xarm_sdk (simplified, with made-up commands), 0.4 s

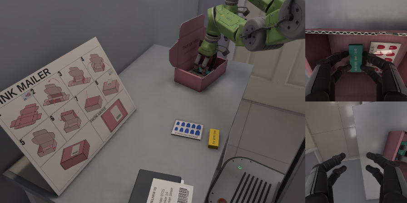R 411 -298 121, 0 0 -100, 0 100 0, 50, tips 19 -33 147, 18 33 147, -18 33 147, -18 -34 147. L 418 -90 24, 12 -2 -99, 11 99 0, 32, tips 19 22 147, 18 -25 147, -18 -19 145, -18 19 145. Base. Camera 33 893 612, 45 -66 -60, -83 -56 0
right.set_servo_cartesian([410.8, -298.5, 120.6, 179.9, -0.1, -180.0])
right.set_gripper_position(336)
right.move_thumb(18.6, -32.8, 146.8)
right.move_index(18.4, 33.1, 146.9)
right.move_middle(-18.4, 32.9, 146.8)
right.move_ring(-18.4, -33.6, 146.8)
left.set_servo_cartesian([417.8, -90.4, 23.7, -179.8, 6.7, 173.5])
left.set_gripper_position(213)
left.move_thumb(18.8, 22.2, 146.8)
left.move_index(18.4, -25.5, 147.0)
left.move_middle(-18.4, -19.1, 144.8)
left.move_ring(-18.4, 18.9, 144.7)
base.move(0.0, 0.0, 0.0)

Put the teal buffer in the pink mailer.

right.set_servo_cartesian([411.2, -298.6, 120.4, 179.9, -0.1, -180.0])
right.set_gripper_position(337)
right.move_thumb(18.7, -33.5, 146.8)
right.move_index(18.4, 32.7, 147.0)
right.move_middle(-18.4, 32.6, 146.9)
right.move_ring(-18.4, -33.3, 146.8)
left.set_servo_cartesian([417.0, -89.2, 20.7, -180.0, 6.0, 173.5])
left.set_gripper_position(303)
left.move_thumb(18.8, 30.2, 146.5)
left.move_index(18.4, -32.9, 146.6)
left.move_middle(-18.4, -30.0, 146.1)
left.move_ring(-18.4, 29.5, 145.8)
base.move(0.0, -0.1, 0.0)
